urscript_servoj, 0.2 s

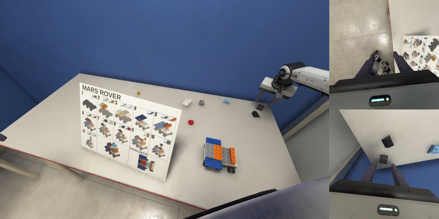R joints 76 65 -96 46 -96 56 42, 515 -706 56, 21 -30 -93, 82 57 0, 54. L joints 114 71 -88 117 -72 108 -72, 360 330 308, 0 0 -100, 87 -50 0, 70. Torso joints 395. Base. Head -15 47. Camera 147 -20 564, 66 -18 -73, -26 -97 0
servoj([1.3339, 1.1291, -1.6795, 0.8033, -1.6774, 0.9695, 0.7318]) # right
rq_move(148) # right
servoj([1.9872, 1.2469, -1.5410, 2.0352, -1.2492, 1.8839, -1.2506]) # left
rq_move(116) # left
set_torso([0.395])
set_base([0.000, 0.000, 0.0000])
set_head([-0.2616, 0.8210])

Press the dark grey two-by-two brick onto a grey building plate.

servoj([1.2936, 1.1125, -1.6761, 0.7700, -1.6579, 0.9351, 0.7205]) # right
set_head([-0.2598, 0.8212])
